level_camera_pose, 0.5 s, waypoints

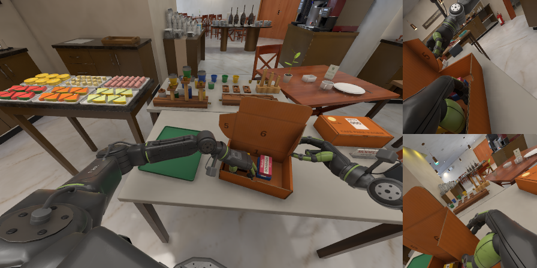R 333 384 351, -82 31 48, 50 -2 87, 46, tips 8 19 124, 24 81 125, 6 79 124, -10 40 58, -21 40 53. L 163 514 318, 26 97 -3, -96 26 11, 27, tips 10 -25 124, 24 -67 125, 6 -68 125, -10 -40 66, -21 -39 60. Base. Head 25 42. Camera 1340, 0 67 74, 100 0 0
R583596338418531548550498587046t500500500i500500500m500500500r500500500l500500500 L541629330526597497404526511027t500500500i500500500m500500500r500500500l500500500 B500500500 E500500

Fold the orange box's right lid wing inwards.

R580596338417530546548499588032t509517497i499488499m500491499r499502498l500501498 L540632329525597496404526511038t506510501i501500500 E499500
